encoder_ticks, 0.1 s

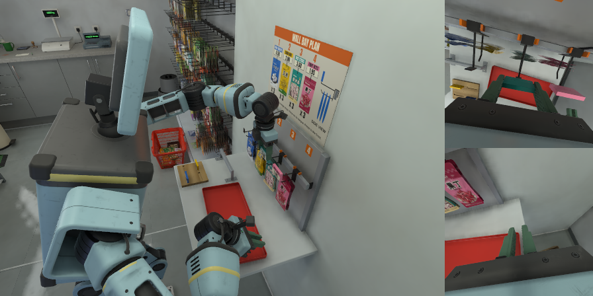R joints 78 62 -79 142 19 -82 -98, 449 -236 971, 76 0 -64, 0 -100 1, 14. L joints 122 8 -89 65 94 -95 -123, 582 36 1109, 11 2 -99, 0 -100 -2, 59. Torso joints 462. Base. Camera 207 -622 1674, 24 77 -59, 96 -29 0
2938,2752,1148,3666,2260,1114,928,14,3431,2144,1032,2786,3117,968,645,59,462,0,0,2048

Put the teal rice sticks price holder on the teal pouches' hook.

2938,2753,1148,3666,2260,1114,928,14,3426,2147,1024,2791,3116,979,647,50,462,0,0,2048
